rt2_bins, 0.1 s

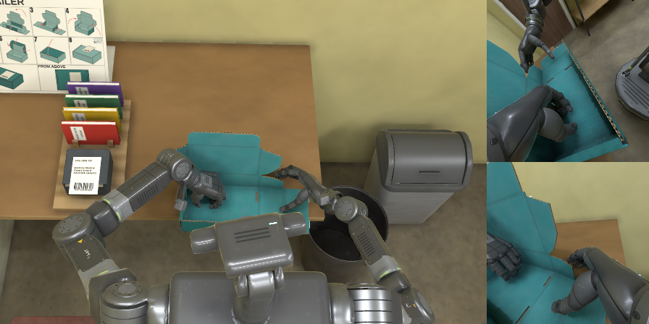R 474 -129 839, 3 77 -64, 99 9 14, 87, tips 15 -4 124, 21 98 125, 4 98 125, -12 99 122, -28 99 105. L 442 84 819, -1 12 -99, -4 99 12, 22, tips 15 -28 125, 21 -64 125, 4 -66 125, -12 -67 122, -27 -68 110. Base. Camera -318 75 2420, 49 -5 -87, -2 -100 5

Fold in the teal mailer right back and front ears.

0 125 130 129 123 133 123 48 128 132 128 128 126 129 128 126 128 128 128 128 128 128 128 128 128 128 128 128 128 170 128 128 128 128 128 128 128 128 128 128 128 128 128 128 128 128 128 128
